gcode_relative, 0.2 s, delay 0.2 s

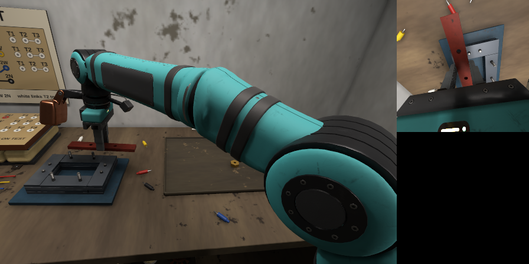R 546 726 114, -4 3 -100, -98 -19 3, 30. Camera 53 405 465, 87 6 -48, 11 -99 7

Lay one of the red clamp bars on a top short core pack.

G91 G1 X-0.6 Y12.3 Z-6.9 A0.1 B0.2 C-0.2 S0.0
